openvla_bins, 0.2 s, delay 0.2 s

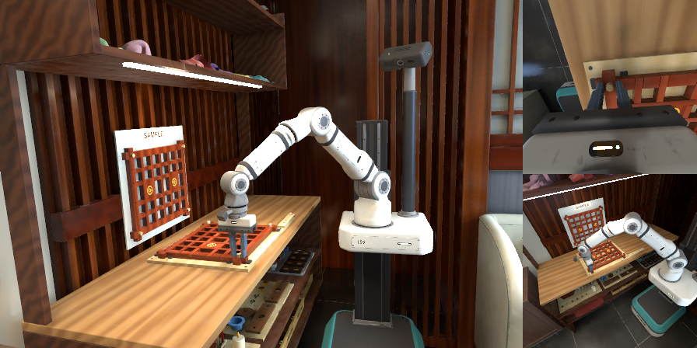R -71 249 1189, 5 99 15, -95 0 32, 22. Base. Camera 455, -5 -99 -15

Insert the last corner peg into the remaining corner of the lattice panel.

127 111 125 128 128 128 51 128 128 128
